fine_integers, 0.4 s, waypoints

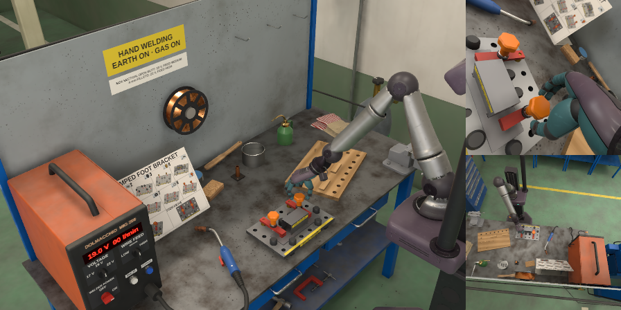R 509 187 108, 0 -1 -100, 80 61 0, 46, tips 15 16 124, 23 77 125, 7 78 125, -10 40 66, -22 39 59. Base. Camera -436 1335 1332, 63 -54 -57, -67 -74 -5
50852,18675,10844,13923,28110,-109,4635,1491,1608,12409,2335,7730,12538,650,7757,12509,-1014,4040,6608,-2161,3898,5923,0,0,0

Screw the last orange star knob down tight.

50939,18678,10980,1444,31414,44,4676,1507,1619,12412,2333,7723,12540,651,7806,12504,-1020,4052,6544,-2076,3914,5865,1,-2,-2
